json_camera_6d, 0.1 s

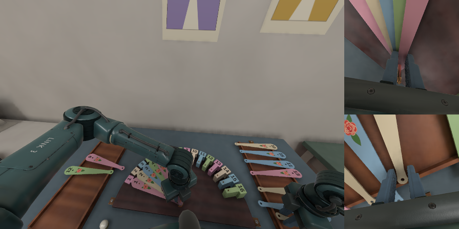R 382 345 383, 0 83 56, -36 52 -77, 21. L 23 305 427, 0 83 56, 88 -27 39, 14. Base. Camera 530, 0 -83 -56
{"right": {"position": [0.382, 0.345, 0.383], "rotation": [0.931, 0.204, -0.302, -0.364, 0.520, -0.772], "gripper": 0.021}, "left": {"position": [0.023, 0.305, 0.427], "rotation": [-0.474, -0.489, 0.732, 0.881, -0.265, 0.393], "gripper": 0.014}, "base": [0.000, 0.000, 0.000]}

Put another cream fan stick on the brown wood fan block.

{"right": {"position": [0.382, 0.347, 0.385], "rotation": [0.932, 0.203, -0.301, -0.363, 0.522, -0.772], "gripper": 0.021}, "left": {"position": [0.023, 0.304, 0.427], "rotation": [-0.474, -0.488, 0.733, 0.881, -0.265, 0.392], "gripper": 0.000}, "base": [0.000, 0.000, 0.000]}
